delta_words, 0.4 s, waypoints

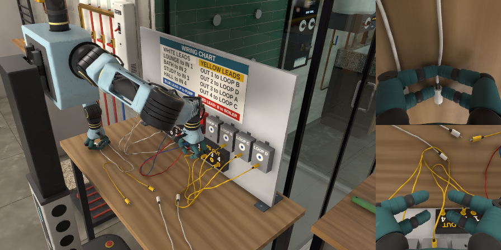R 25 680 975, 3 100 3, -62 -1 78, 25, tips 19 -20 109, 19 21 109, -19 20 109, -19 -20 109. L -457 892 1332, 1 100 -2, -82 0 -57, 0, tips 19 4 108, 19 -7 108, -19 -12 107, -19 11 107. Base. Camera 884, 0 49 87, 100 -1 0

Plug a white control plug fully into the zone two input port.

R away 1 open 1t500500500i500501500m500500500r500500500 L right 79 up 136 near 28 tipaway 4 cw 17 tipleft 2t500488489i500519482m500518485r500482485
